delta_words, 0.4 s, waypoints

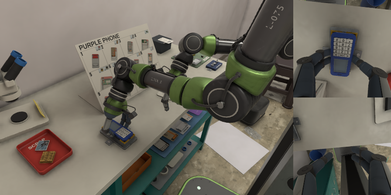R 125 517 658, 0 100 0, 63 0 77, 46, tips 0 -32 145, 12 31 147, -12 31 146. L -79 577 564, 2 100 4, -62 4 -78, 44, tips 0 29 143, 12 -32 146, -12 -32 146. Base. Camera 612, 3 60 80, 100 -5 0

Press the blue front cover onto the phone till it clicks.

R left 2 away 1 tipaway 0 open 1t500500500m500500500 L left 1 up 4 tipaway 0 close 14t500458477i500538485m500538485 B500500500
